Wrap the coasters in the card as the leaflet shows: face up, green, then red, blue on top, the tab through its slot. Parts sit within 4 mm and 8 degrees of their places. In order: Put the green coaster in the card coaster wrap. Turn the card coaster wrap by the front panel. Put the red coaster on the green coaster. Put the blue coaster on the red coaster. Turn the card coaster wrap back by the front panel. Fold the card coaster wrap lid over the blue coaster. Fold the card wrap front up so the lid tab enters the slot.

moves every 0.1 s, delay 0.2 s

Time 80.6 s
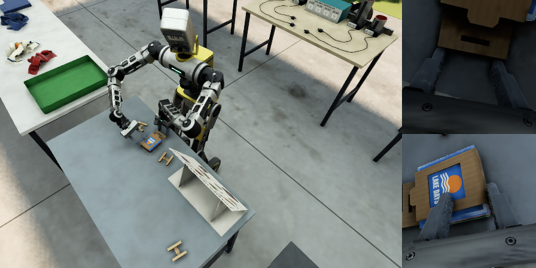C552 R413806469566564460437519425044e367751560 L440812492486598484423500564058e487740444

R500502500 L491491491487500511500
L490491489488500510500e490495504
L491493488489500509500
L491495489491500507500
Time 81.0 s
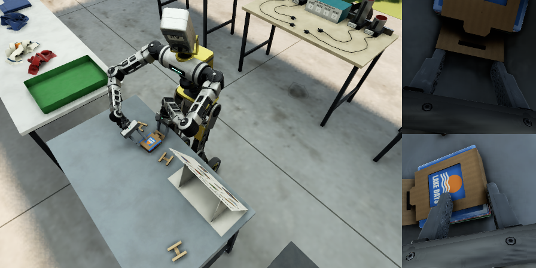C552 R412806469565564460436518425044e366751560 L437809489473590467423500564058e484739445

L492497490494500505500
L493499492496500504500
L496500494497500502500
hold
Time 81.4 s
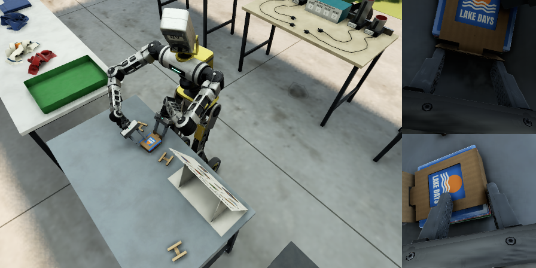C552 R412806469565564460436518425044e366751560 L434807484464582456423500564058e482738446

hold
hold
R498492500 L503494505
R494480502499500502500 L508487510
